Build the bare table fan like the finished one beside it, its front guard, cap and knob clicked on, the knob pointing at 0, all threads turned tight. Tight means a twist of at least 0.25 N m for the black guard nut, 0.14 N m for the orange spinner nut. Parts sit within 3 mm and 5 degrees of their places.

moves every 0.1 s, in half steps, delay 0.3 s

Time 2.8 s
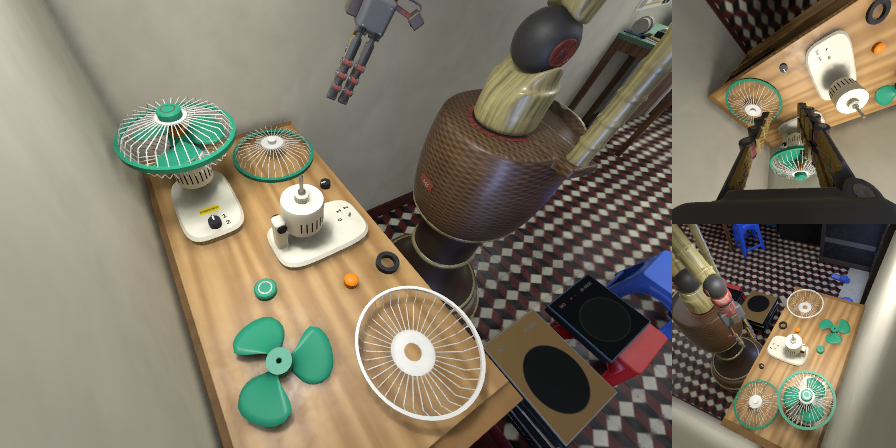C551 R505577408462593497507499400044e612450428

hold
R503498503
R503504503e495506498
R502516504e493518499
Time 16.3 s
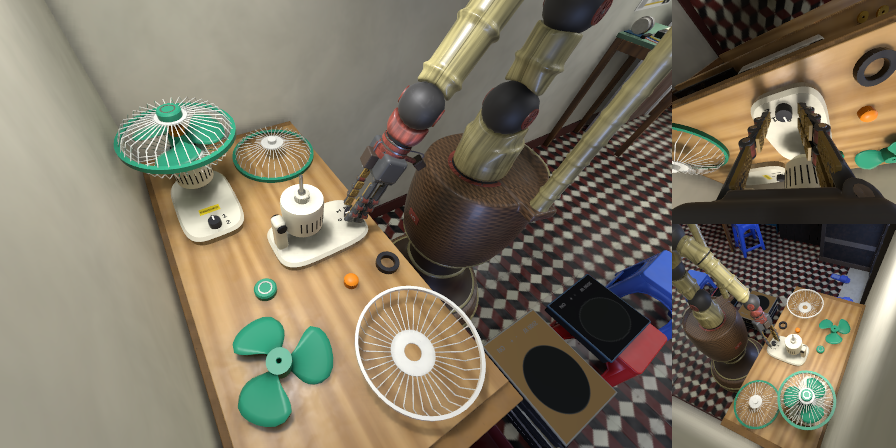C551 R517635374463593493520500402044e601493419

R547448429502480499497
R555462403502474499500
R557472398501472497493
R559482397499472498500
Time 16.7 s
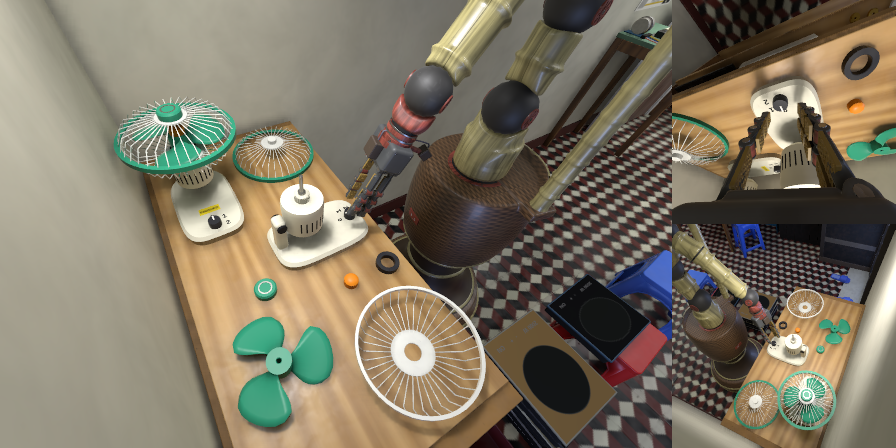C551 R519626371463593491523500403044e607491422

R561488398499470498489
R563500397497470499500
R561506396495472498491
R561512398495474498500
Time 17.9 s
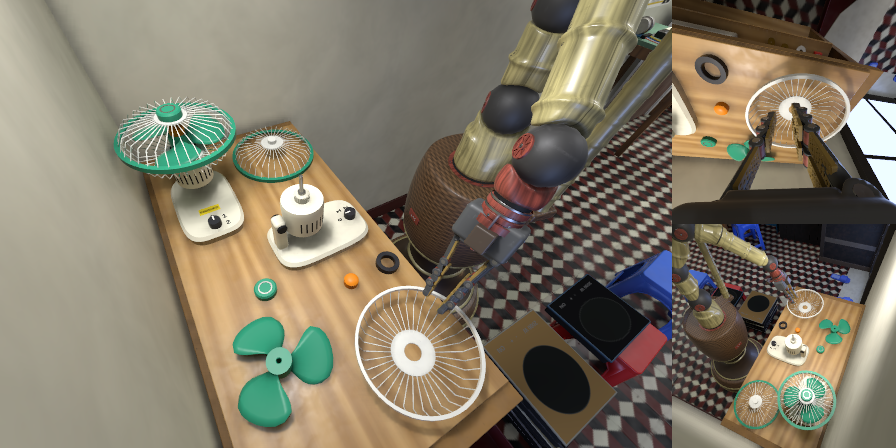C551 R554622308472592472570500429025e606493404

R545500429496486502500
R526500460
hold
hold
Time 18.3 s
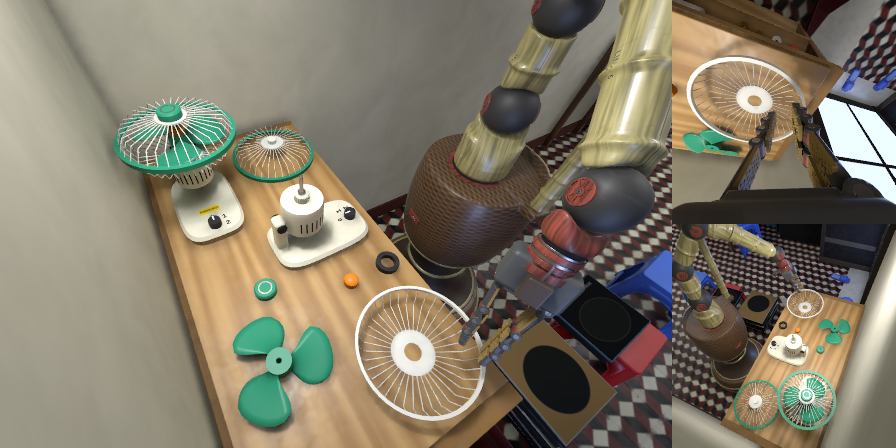C551 R566623288474591468579501438025e606497392

hold
hold
R506516493500498500500
R507536486
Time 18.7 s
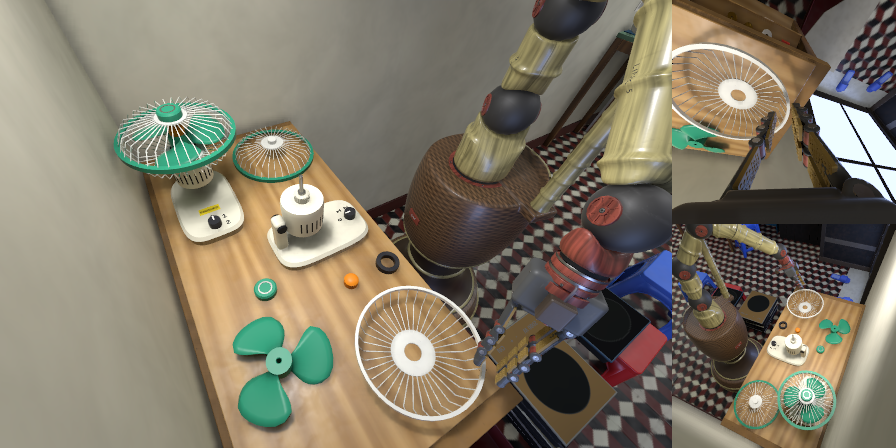C551 R569624282475591466581500441025e606498388

R503546483
R497540484500500500500
R495530489
R494522496
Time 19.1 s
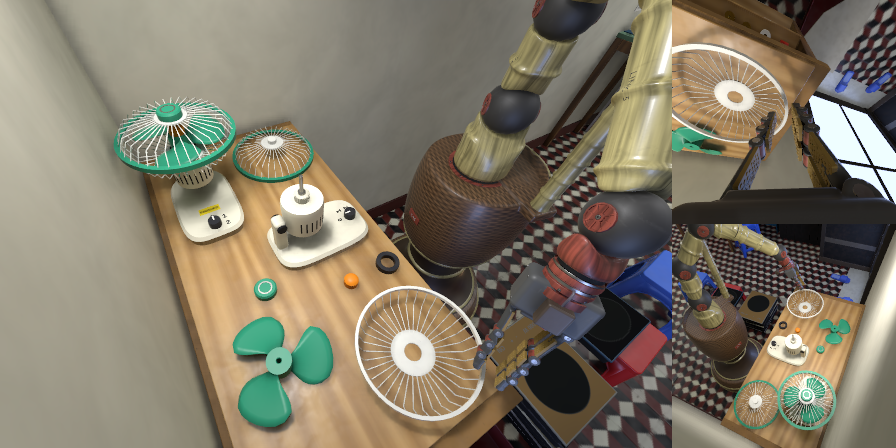C551 R570627281475591466581500442025e606500385

R497510499
hold
hold
hold
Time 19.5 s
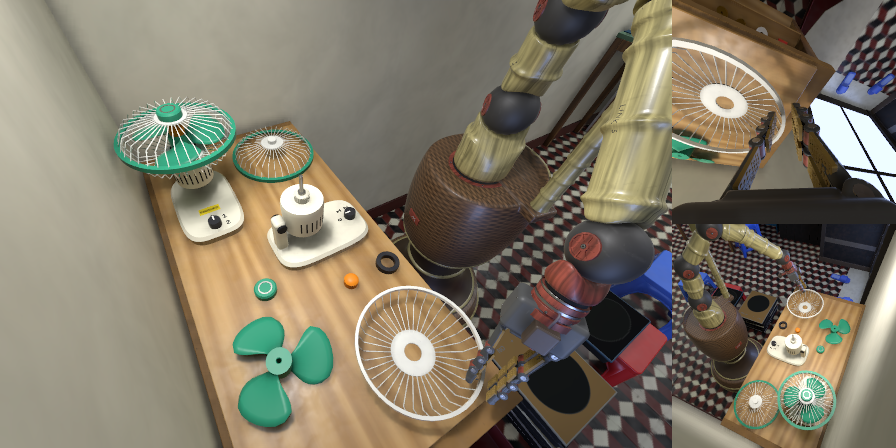C551 R568635278475591466581500442025e604503380

R501496502500500500475
hold
hold
hold
hold
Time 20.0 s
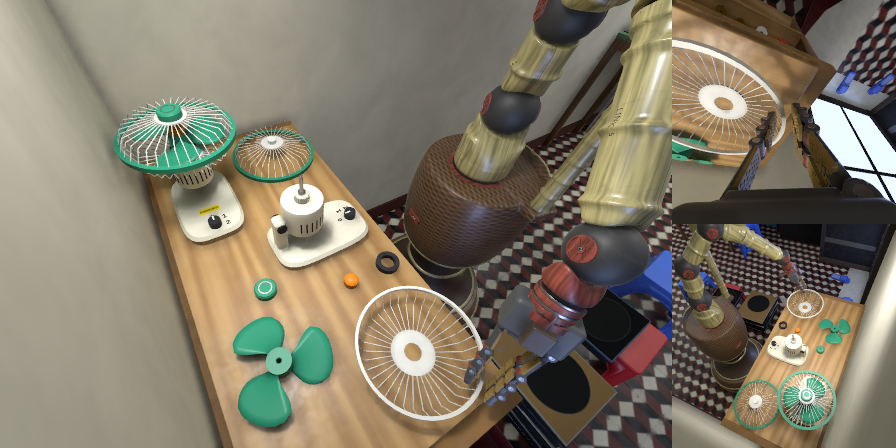C551 R568636278475591466581500442025e604504379

hold
hold
hold
hold
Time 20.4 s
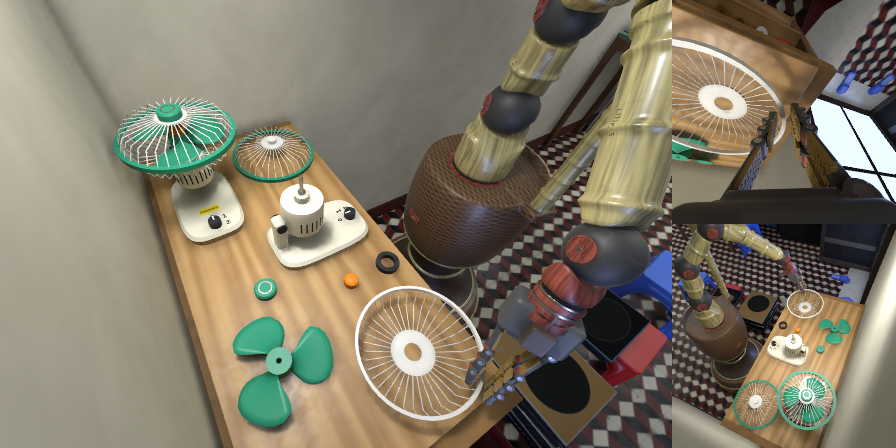C551 R568636278475591466581500442018e604504379

hold
hold
hold
hold
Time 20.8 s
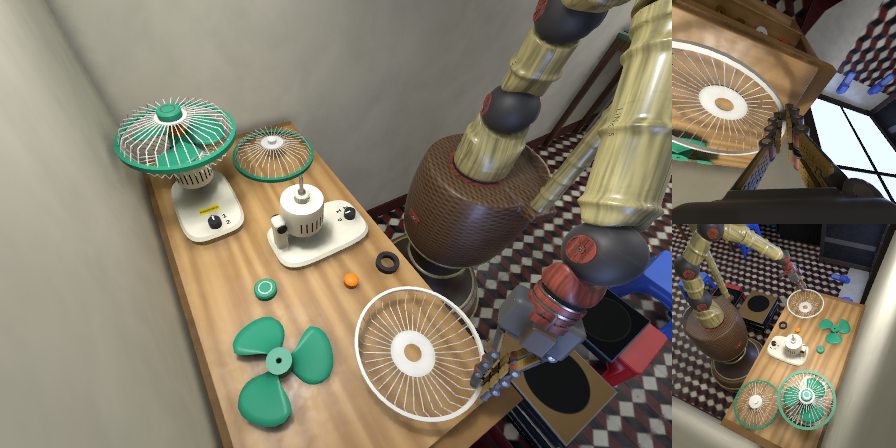C551 R568636278476591466581500442005e604504379

hold
hold
hold
R501466502
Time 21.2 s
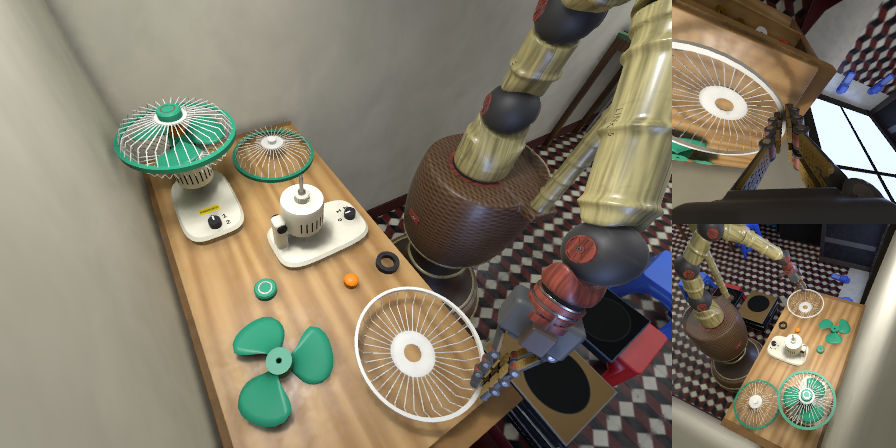C551 R568636278476591466581500442004e604504379

R498436505
R483410516500502500500
R465410533501504502500
R445412544501508502500
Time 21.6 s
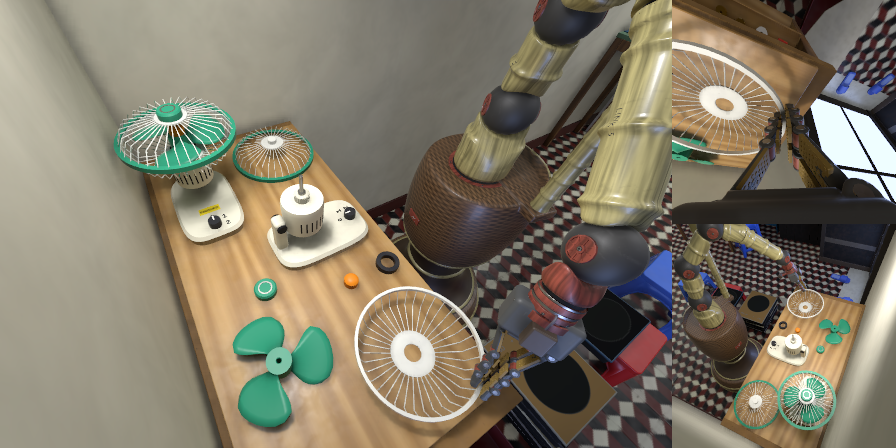C551 R568635278476591466581500442004e604503380

R435418551500510500500
R432420555502510499500
R432420555503510501500
R432420553503510503500
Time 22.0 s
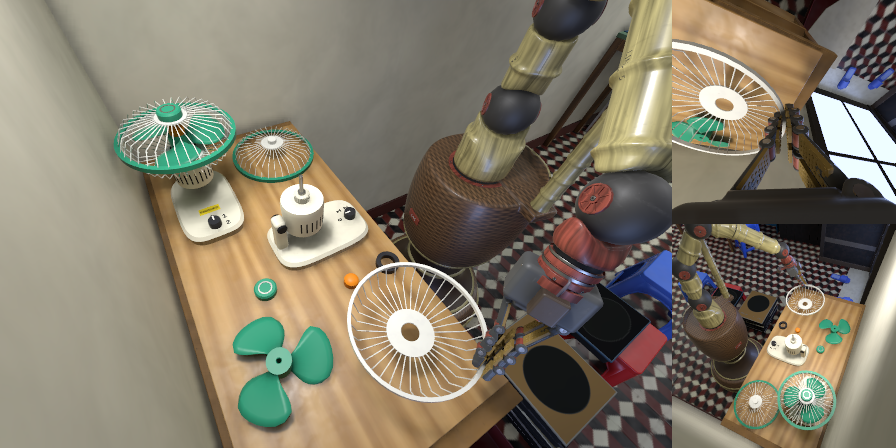C551 R562617283475591466580500440004e605497391

R432420553502510504500
R429420552502508504500
R427422553502508504500
R423428554503510503500
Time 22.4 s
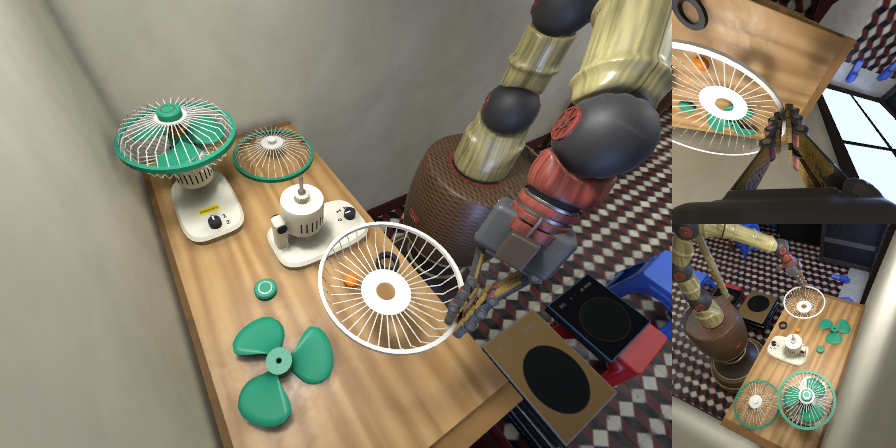C551 R548602293473591469576500435004e604492402

R420434556502512504500
R417444559501514502500
R415448560498514501500
R424458556500512500500
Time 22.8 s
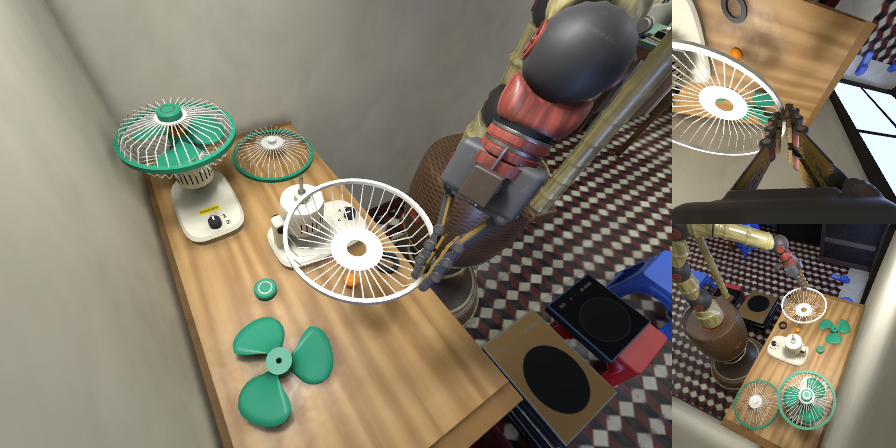C551 R533587304470591471572501430004e605489410

R441470544500510500500
R468488526
R490500511501504502500
R500504504
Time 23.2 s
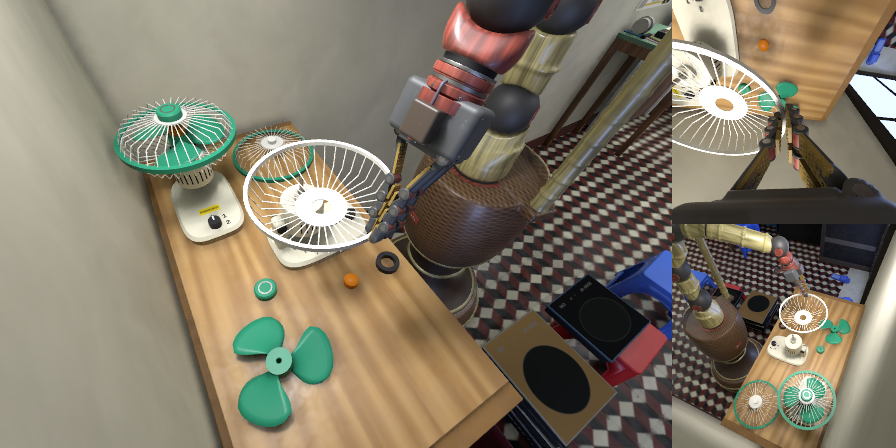C551 R516577315469591473565500424004e603488413

R503502503
R502502504
hold
hold
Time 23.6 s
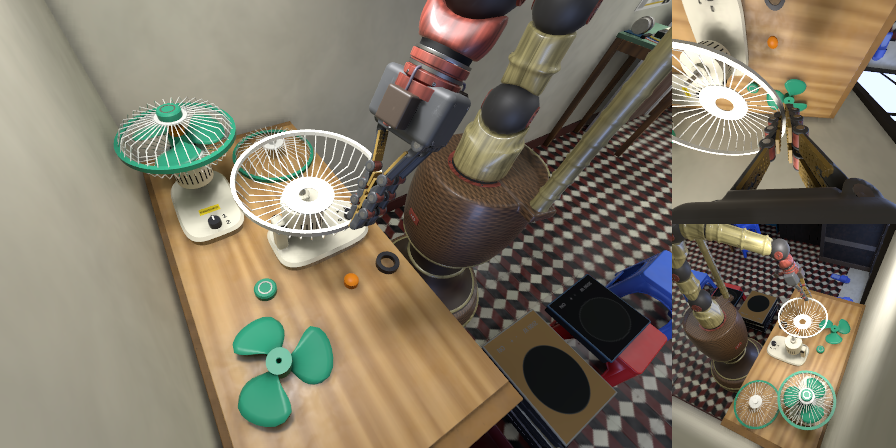C551 R512576318468591474563500422004e602489413

hold
R494496527
R489496553
R484498573
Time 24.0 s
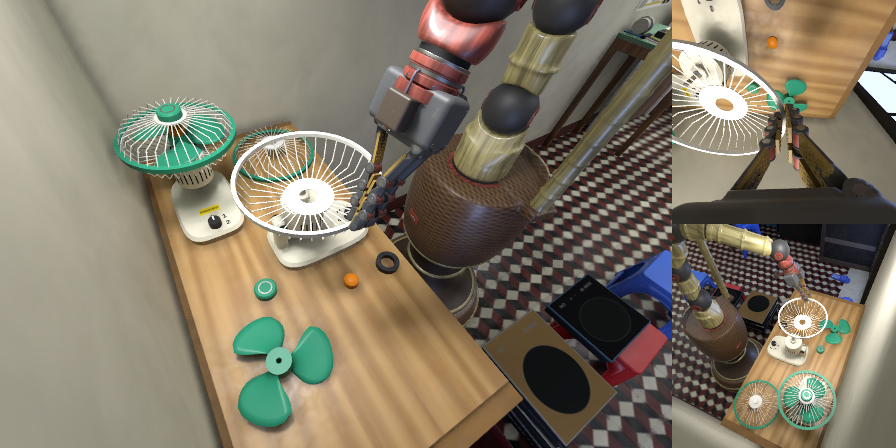C551 R512577318468591474563500422004e602489413

R483500575503500501500
R484518562
R486538548
R493556527
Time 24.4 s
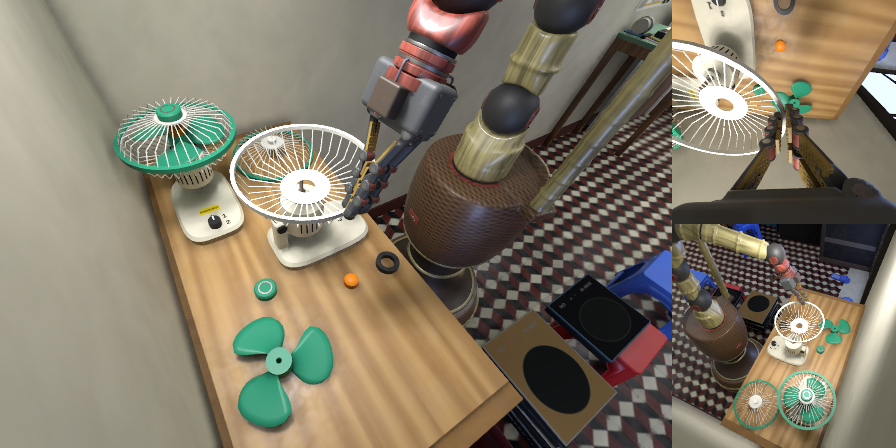C551 R510577326468591473563500422004e604488417

R499558513
R502552505
R503544503
R502532504
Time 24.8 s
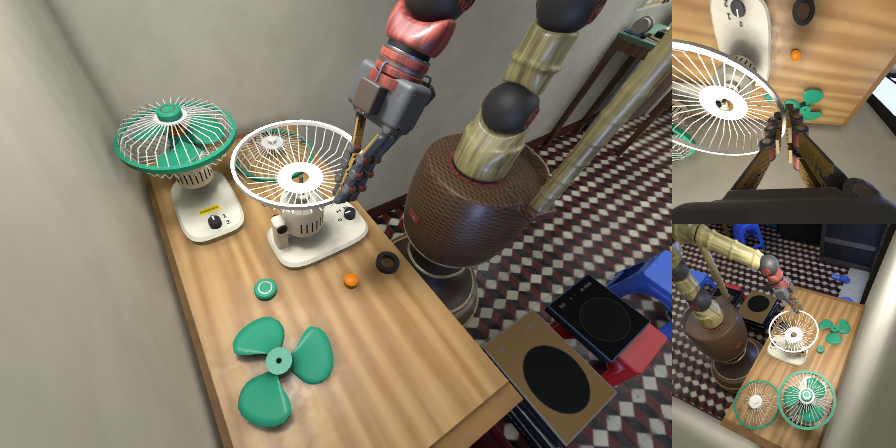C551 R507585336468591474563500422004e605488419

R502524504
R501520502500500500500
R501518502
R501510502
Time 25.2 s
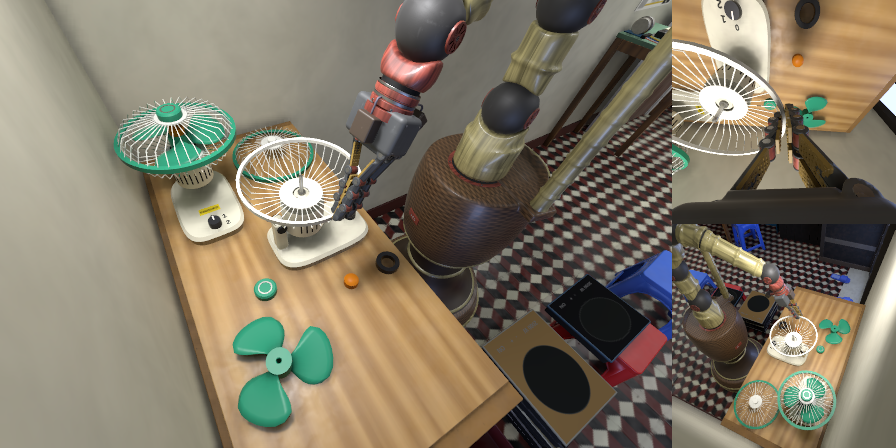C551 R507595337468591475563501422004e602489417

hold
hold
hold
R502500504499500498518
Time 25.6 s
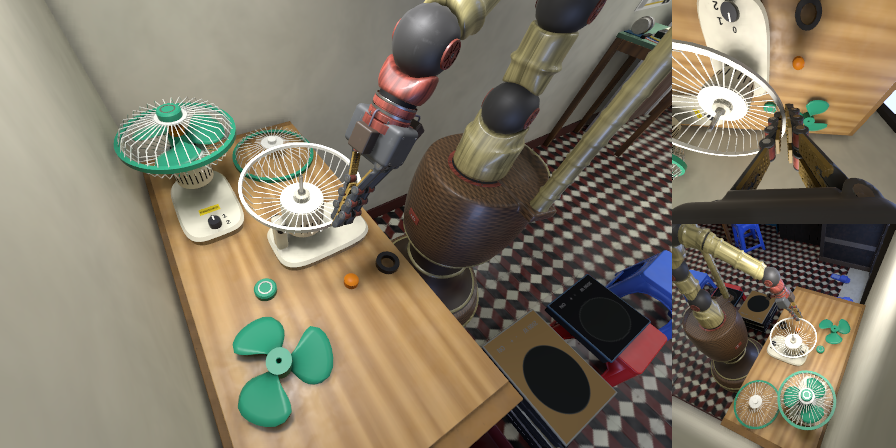C551 R507598336467591475562501422004e601490416

hold
hold
hold
hold
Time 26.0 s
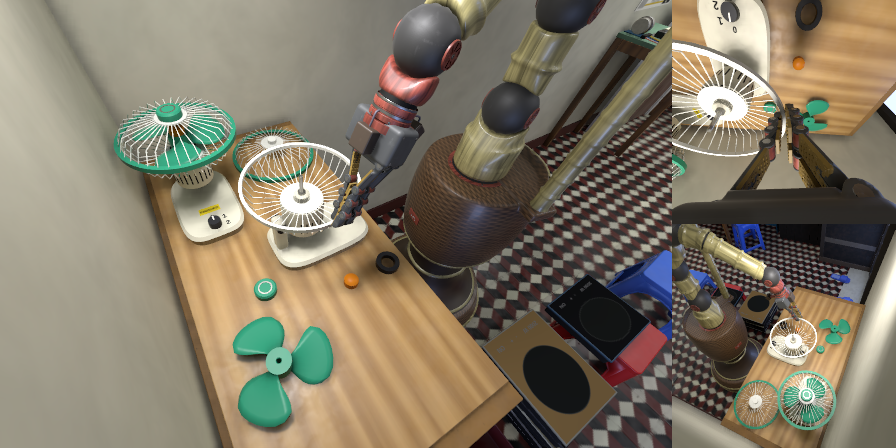C551 R507598337467591475562501422004e601490416

R501496502
R501494502
hold
hold
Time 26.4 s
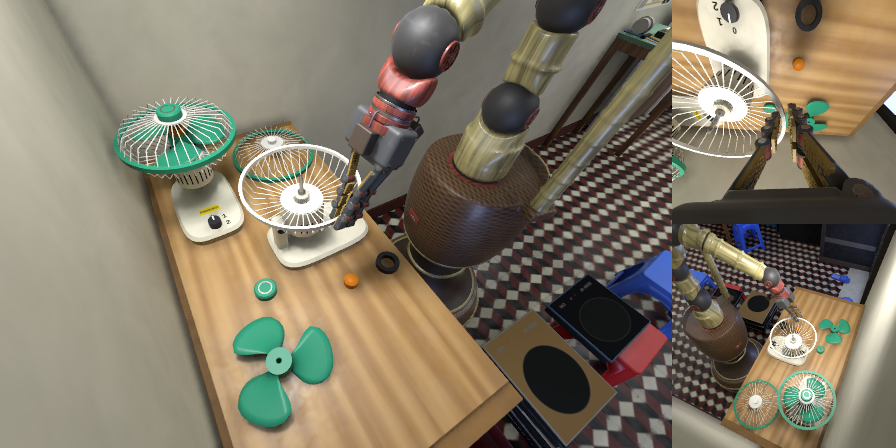C551 R507599337468591475563501422017e601490416

hold
R501470502500498500500
R505444502503492501503
R525430497512476501500
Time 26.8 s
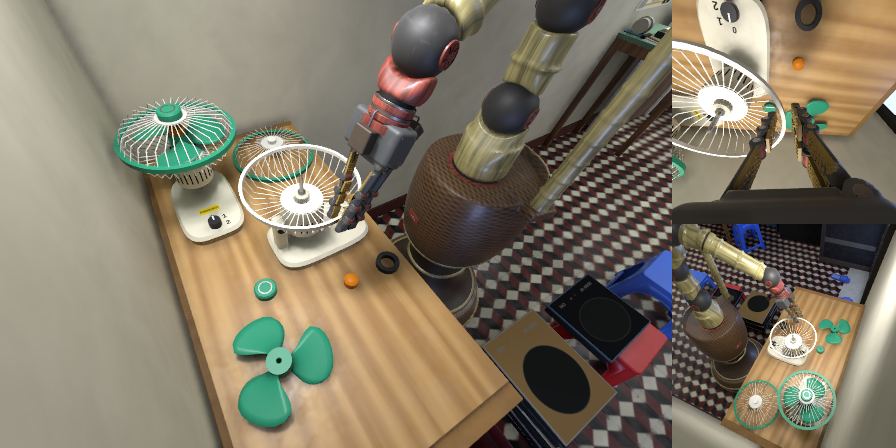C551 R507599337468591475563501422024e601490416

R550444493522458499512
R571474488528442498500
R582508487530434498518
R578536493529432496500
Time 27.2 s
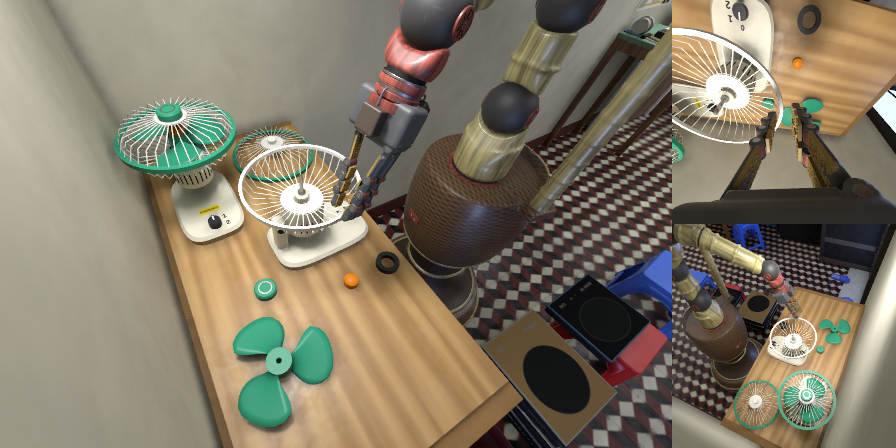C551 R510589336470592476571505429026e604489418

R564548500528432494517
R548564509525432491500
R538578516524432489515
R530590524521438488500
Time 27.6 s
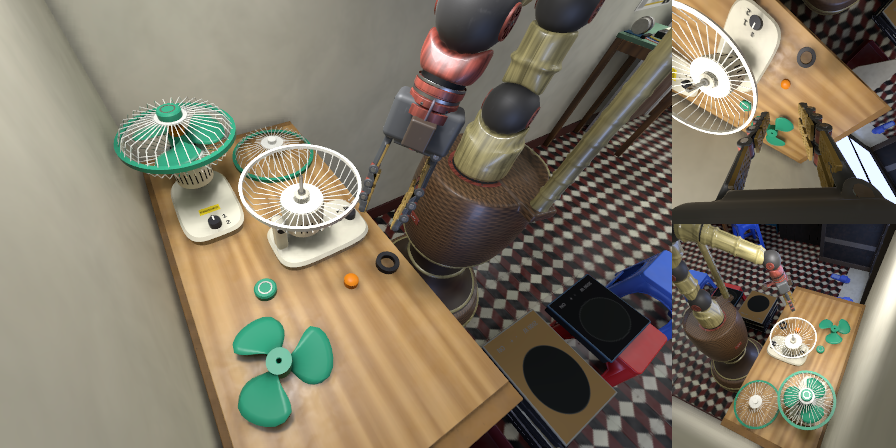C551 R525591333480597484594515469048e606488418

R528596527517444488500
R523602531512454488500
R517598532508464490500
R513586529507472492500
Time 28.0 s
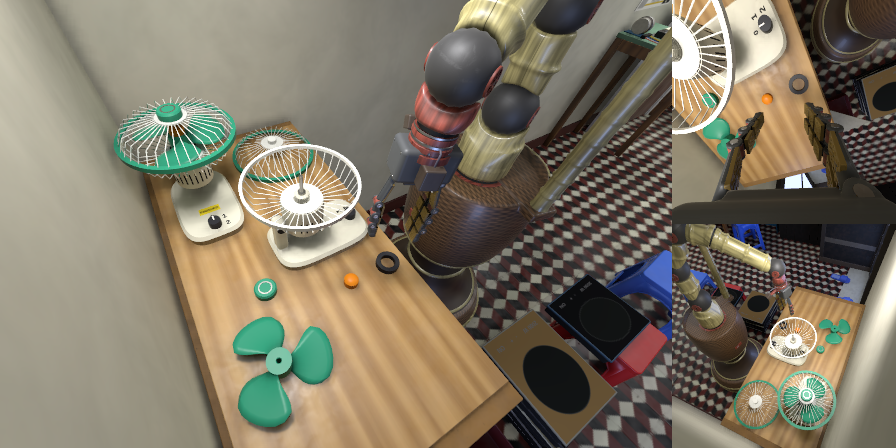C551 R532608336492599494598509516066e600490411

R509568525504480494500
R504536514501490497500
R503512507
hold
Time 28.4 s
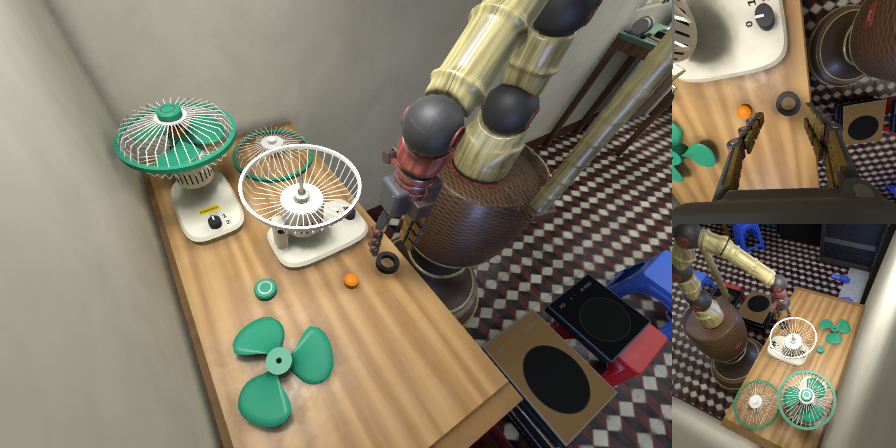C551 R535628342499600500592501540066e593494404

hold
hold
R504516500
R509536500
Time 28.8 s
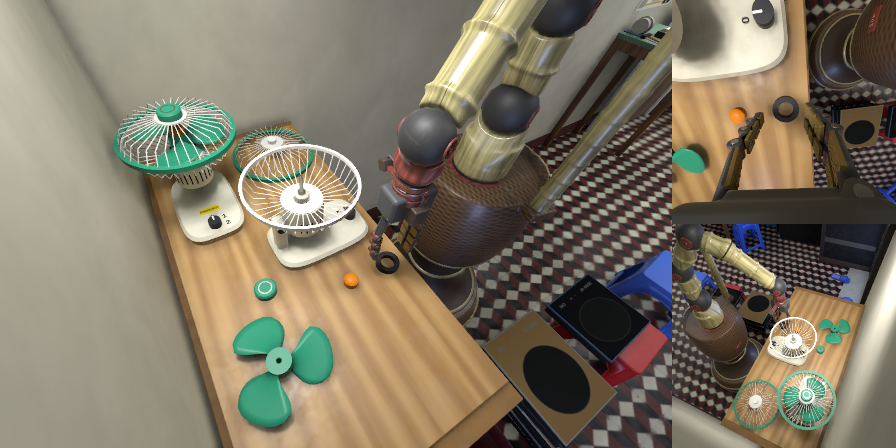C551 R535632343500600500591500542066e591496402

R509546500
R504540500
R503532503
R502524504
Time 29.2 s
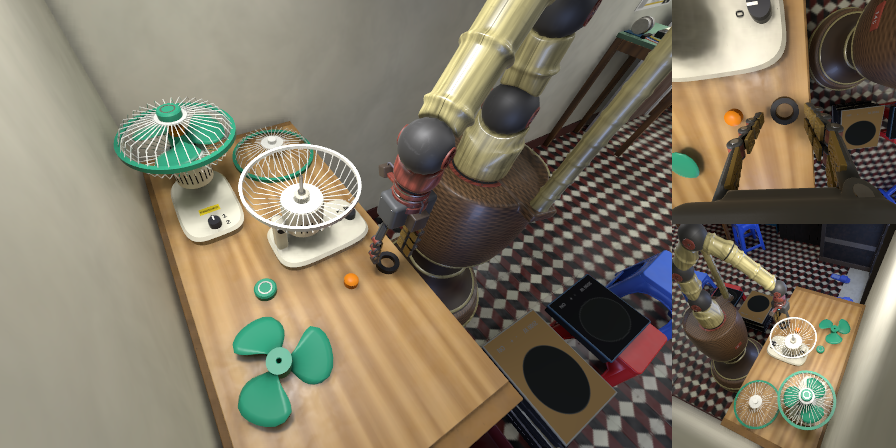C551 R536637343500600500591500542066e590497401

R501512502
hold
hold
R502496504501500502484
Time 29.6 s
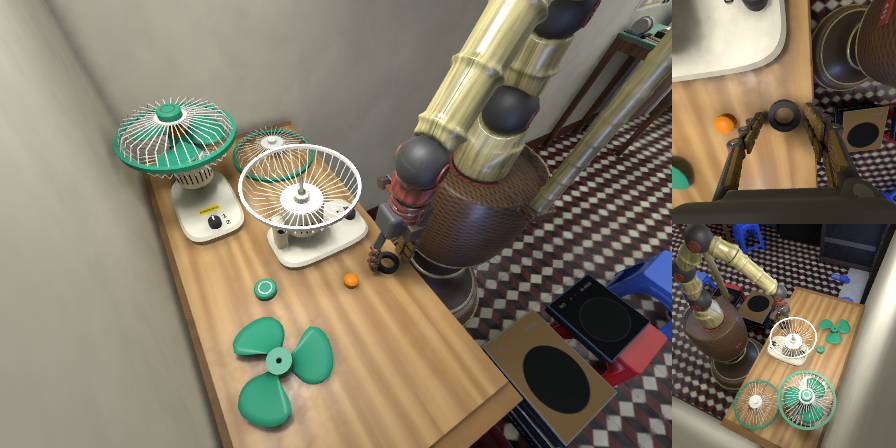C551 R536643343500600500591500542066e587499397

hold
R501496502500500500500
hold
hold
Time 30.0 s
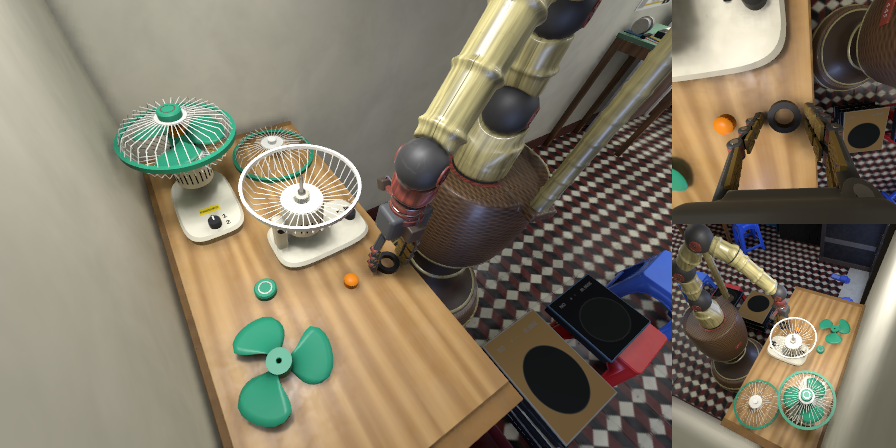C551 R536644343499600500591500542066e587500397

hold
hold
R502496504500500500495
hold
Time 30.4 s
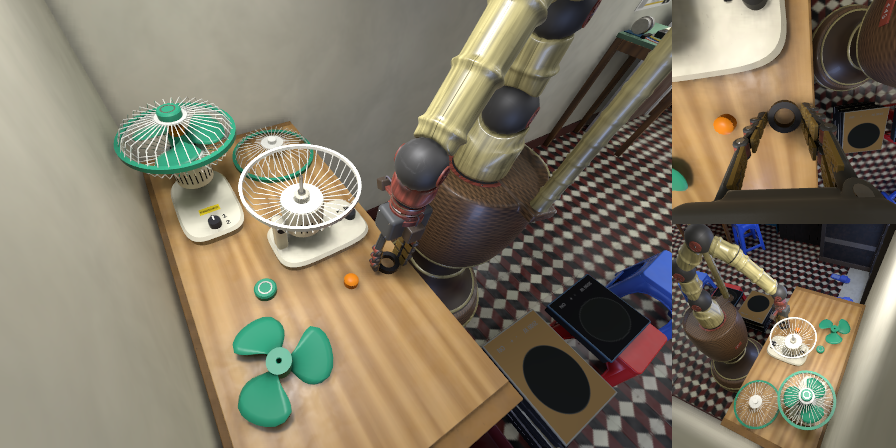C551 R536644342500600500591500542052e587500397

hold
Re490498487
hold
hold
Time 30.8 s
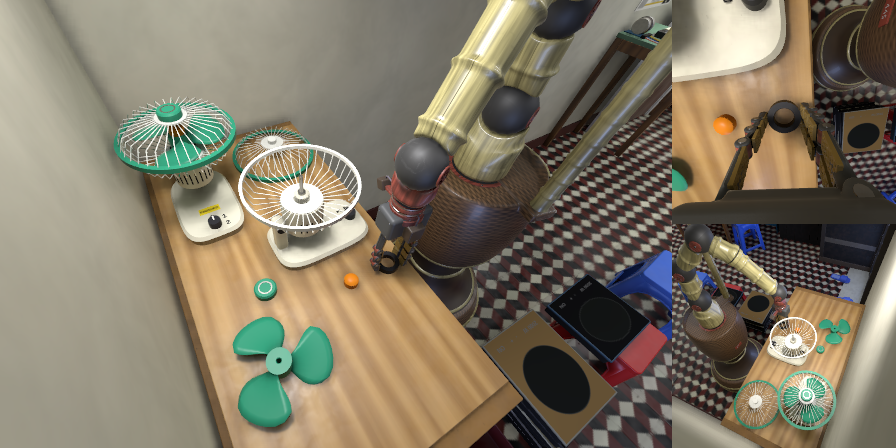C551 R536644343500600500591500542052e587500397

hold
hold
R501468502500496500500
R501438502500492500500
R499412503500482500500
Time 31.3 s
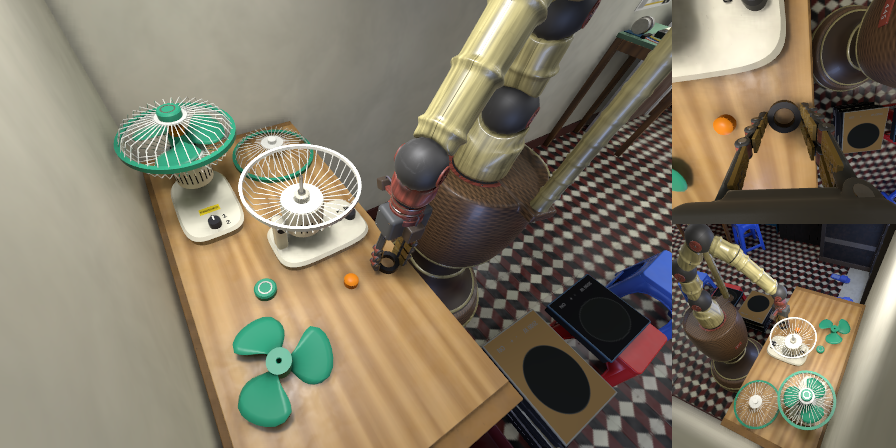C551 R536644343500600501591500542051e586499397

R498406505500472500500
R490396507500466500500
R486388508500464500500
R483390512502462499500
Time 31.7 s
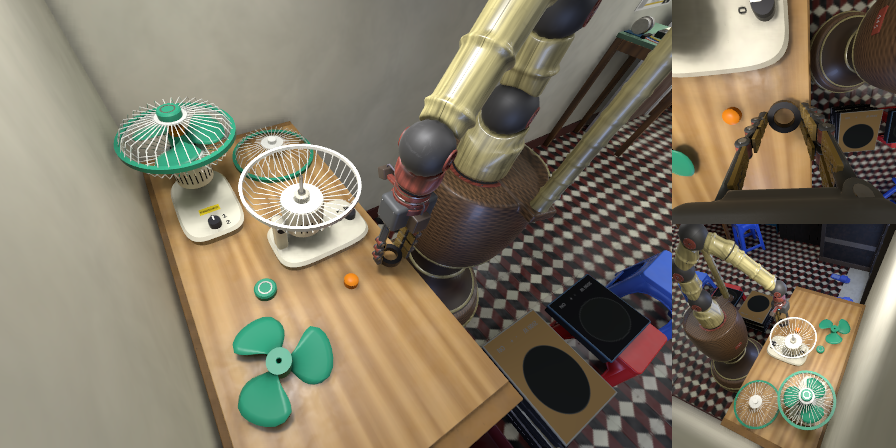C551 R536634343500600500588500547051e591496401

R483398512502462499500
R483412512501462497500
R484422509499460498500
R485434511500460500500
